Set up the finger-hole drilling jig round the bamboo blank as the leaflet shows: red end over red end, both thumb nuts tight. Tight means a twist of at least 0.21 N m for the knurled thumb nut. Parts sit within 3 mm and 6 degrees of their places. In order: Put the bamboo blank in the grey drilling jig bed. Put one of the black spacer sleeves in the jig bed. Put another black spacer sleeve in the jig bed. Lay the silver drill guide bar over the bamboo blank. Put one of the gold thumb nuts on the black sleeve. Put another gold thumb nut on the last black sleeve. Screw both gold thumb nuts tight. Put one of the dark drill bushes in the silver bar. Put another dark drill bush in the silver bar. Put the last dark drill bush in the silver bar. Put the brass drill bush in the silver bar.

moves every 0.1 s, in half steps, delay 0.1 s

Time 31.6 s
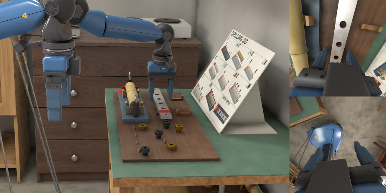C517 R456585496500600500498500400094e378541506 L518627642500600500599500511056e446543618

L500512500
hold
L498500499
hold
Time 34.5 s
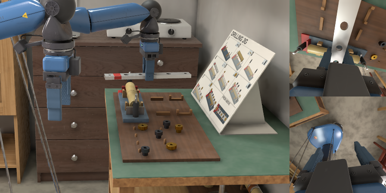C517 R456585496500600500498500400094e378541506 L506605641500600500506500400036e430548613

L480496498500572500500
L480496498500572500500
L479496495500572500500
L481496496500572500500
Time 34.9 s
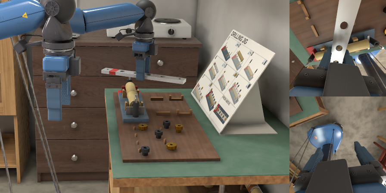C517 R456585496500600500498500400094e378541506 L501604640500600500451500413036e426548612

L480498498502574501500
L480496498500574500500
L480498498500572500500
L480502498500568500500
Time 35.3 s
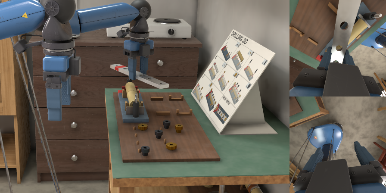C517 R456585496500600500498500400094e378541506 L496604640500600500409500459036e422549610

L485508497500554500500
L490514497500534500500
L496510499500516500500
hold
